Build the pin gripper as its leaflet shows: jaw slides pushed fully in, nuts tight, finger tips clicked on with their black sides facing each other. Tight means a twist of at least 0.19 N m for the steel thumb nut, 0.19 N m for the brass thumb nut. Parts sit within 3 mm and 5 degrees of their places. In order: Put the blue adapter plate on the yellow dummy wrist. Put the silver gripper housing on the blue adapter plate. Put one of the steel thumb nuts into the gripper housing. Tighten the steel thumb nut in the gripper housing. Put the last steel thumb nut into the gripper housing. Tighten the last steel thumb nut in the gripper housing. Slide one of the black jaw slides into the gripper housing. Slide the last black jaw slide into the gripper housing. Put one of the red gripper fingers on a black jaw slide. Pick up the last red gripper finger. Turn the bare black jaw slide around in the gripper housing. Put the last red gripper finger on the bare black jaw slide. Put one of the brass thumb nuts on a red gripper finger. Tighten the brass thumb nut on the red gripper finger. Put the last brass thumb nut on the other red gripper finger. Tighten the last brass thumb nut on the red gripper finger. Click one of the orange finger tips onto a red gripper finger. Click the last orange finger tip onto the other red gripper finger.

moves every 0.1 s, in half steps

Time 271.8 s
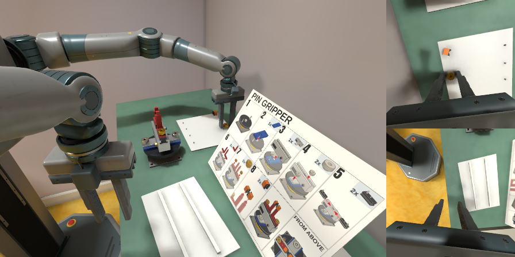C533 R458595316500600500600500509045e426501242 L534627449500600500404500471038e454540475

hold
L497498499500500500462
hold
hold
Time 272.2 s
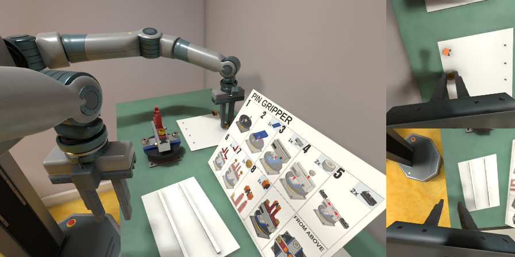C533 R458595316500600500600500509045e426501241 L534627449500600500404500471023e454540475

hold
L496494499
L496478499
L494456500500496500500
L484428495500482500500e495456510
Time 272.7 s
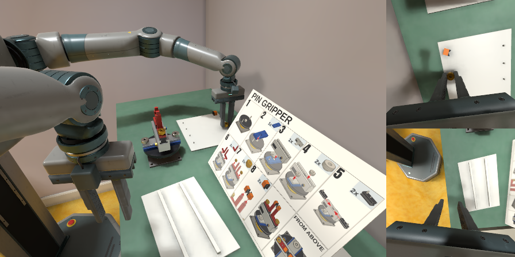C533 R458595316500600500600500509045e426501241 L534625449500600500404500471023e454539475

L469406489500462500500e488438523
L451396480500436500500e481428533
L435396475500412500500e472426543
L422406469501394502500e467430542
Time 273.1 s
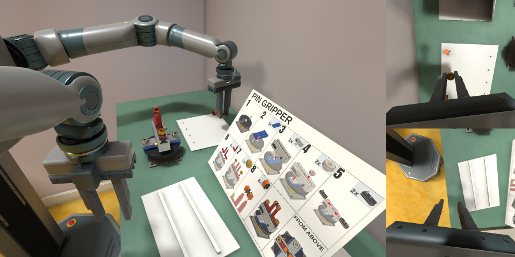C533 R458595316500600500600500509045e426501241 L528611446501600500416501446023e450528481

L414414467499384503500e467430540
L406424463499380503500
L401432461499380503500
L397440460499380503500
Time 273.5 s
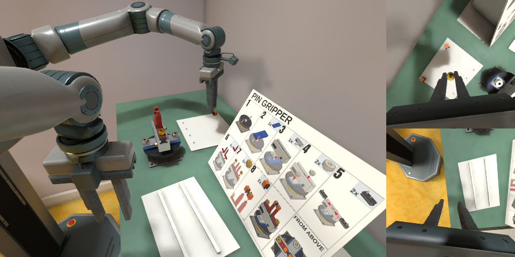C533 R458595316500600500600500509045e426501241 L515598441501600500463501407023e444517488

L393444457499380503500e467446528
L391450456499380503500e468446523
L391454456499378503500e470444516
L388460454499378503500e470444512
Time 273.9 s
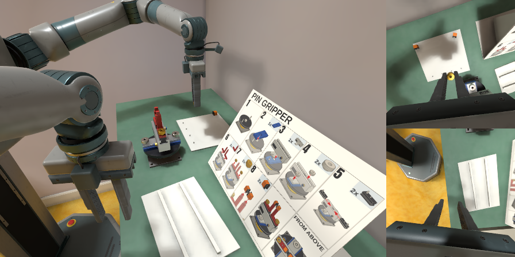C533 R458595316500600500600500509045e426501242 L499590434501600500526500403023e439508493

L388464454498378501500
L386468453498378501500
L381474452498380501500
L382482454499388503500e480452496
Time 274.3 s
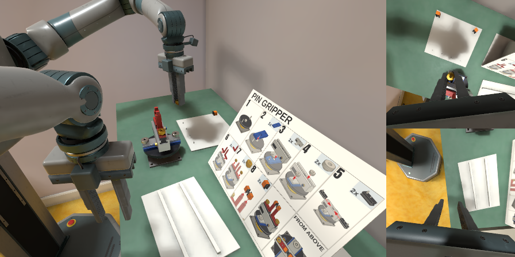C533 R458595316500600500600500509045e426501242 L482585427501600500579499439023e434499495

L388490454499408503500
L403504460499432503500
L422518469499458503500
L445530480
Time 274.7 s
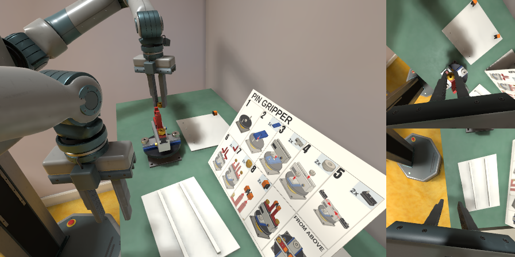C533 R458595316500600500600500509045e427501242 L467585420501600500597499477023e431494494

L469534489501490502500
L484530495
L493518498500498500500
hold
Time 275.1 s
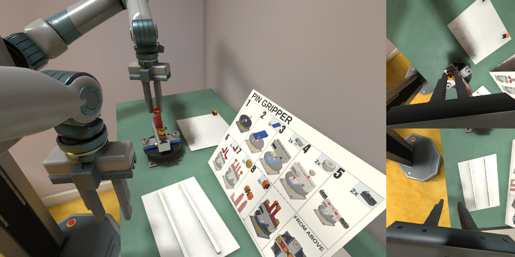C533 R458595316500600500600500509045e427501242 L463590419500600500598500481023e433495493

hold
hold
L498506501
L498512501
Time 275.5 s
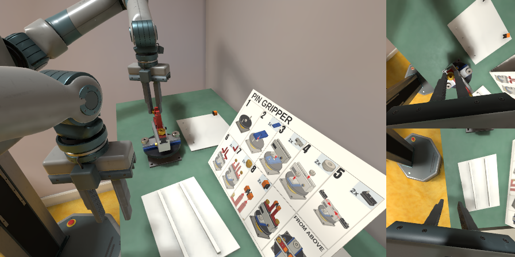C533 R458595316500600500600500509045e427501242 L463591419500600500598500481023e433495493

L498518501
L498520501
hold
hold
